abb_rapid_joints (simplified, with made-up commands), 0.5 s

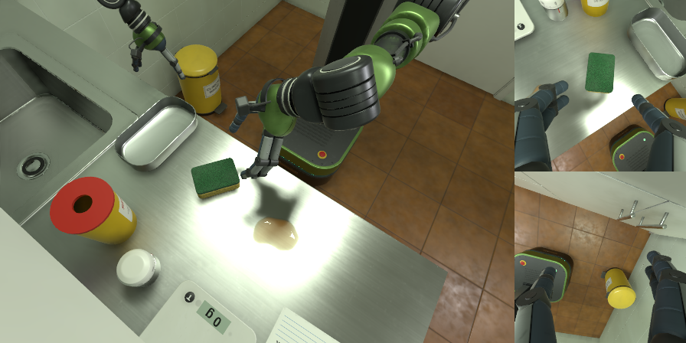R joints 26 29 56 28 -111 45, 563 -398 830, 5 -2 -100, 38 -92 3, 126, tips 0 -75 146, 12 74 147, -12 74 147. L joints -3 36 69 50 -100 57, 729 60 1017, 43 -31 -85, -59 -81 0, 91, tips 0 55 145, 12 -53 147, -12 -53 147. Torso joints 698. Camera 943 226 1467, -38 -23 -90, -58 82 3
T_ROB_R: MoveAbsJ [25.6,28.6,55.7,27.8,-110.7,44.9], v10, fine, tool0;
T_ROB_R: g_MoveTo 126.1;
T_ROB_R: Set_thumb [0.0,-74.8,145.6];
T_ROB_R: Set_index [11.5,73.6,146.7];
T_ROB_R: Set_middle [-11.5,73.6,146.7];
T_ROB_L: MoveAbsJ [-3.2,36.0,68.5,50.4,-99.7,56.6], v10, fine, tool0;
T_ROB_L: g_MoveTo 91.2;
T_ROB_L: Set_thumb [0.0,55.0,145.3];
T_ROB_L: Set_index [11.5,-53.3,147.0];
T_ROB_L: Set_middle [-11.5,-53.3,147.0];
Set_torso [698.4];

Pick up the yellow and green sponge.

T_ROB_R: MoveAbsJ [25.7,28.7,55.4,27.7,-110.5,44.7], v20, fine, tool0;
T_ROB_L: MoveAbsJ [-3.2,36.1,69.0,50.6,-100.2,57.0], v10, fine, tool0;
T_ROB_L: g_MoveTo 91.4;
T_ROB_L: Set_thumb [0.0,54.8,146.1];
T_ROB_L: Set_index [11.5,-53.7,146.9];
T_ROB_L: Set_middle [-11.5,-53.7,146.9];
Set_torso [693.2];
